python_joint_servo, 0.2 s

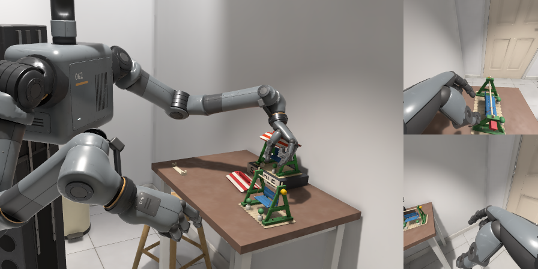R joints -7 23 23 132 61 -85 25, 469 -299 192, 5 64 -77, 100 -8 0, 50, tips 17 1 124, 28 92 125, 6 44 75, -13 40 67. L joints 35 43 -14 80 81 -78 2, 640 243 152, -29 -44 -85, -90 43 9, 20, tips 17 -19 124, 25 -68 125, 6 -44 75, -13 -40 66. Torso joints 656. Base. Camera 666 -935 579, -22 93 -29, 97 24 5
right.servo_j([-0.127, 0.395, 0.395, 2.298, 1.067, -1.479, 0.440])
right.gripper.move(0.050)
right.move_thumb(0.017, 0.001, 0.124)
right.move_index(0.028, 0.092, 0.125)
right.move_middle(0.006, 0.044, 0.075)
right.move_ring(-0.013, 0.040, 0.067)
left.servo_j([0.617, 0.752, -0.238, 1.394, 1.407, -1.353, 0.031])
left.gripper.move(0.020)
left.move_thumb(0.017, -0.019, 0.124)
left.move_index(0.025, -0.068, 0.125)
left.move_middle(0.006, -0.044, 0.075)
left.move_ring(-0.013, -0.040, 0.066)
torso.move(0.656)
base.move(0.000, 0.000, 0.000)

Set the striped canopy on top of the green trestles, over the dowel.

right.move_thumb(0.017, 0.001, 0.123)
right.move_index(0.028, 0.092, 0.126)
left.servo_j([0.485, 0.794, -0.195, 1.537, 1.342, -1.279, 0.209])
left.gripper.move(0.014)
left.move_thumb(0.017, -0.024, 0.124)
left.move_index(0.025, -0.065, 0.125)
left.move_middle(0.006, -0.044, 0.074)
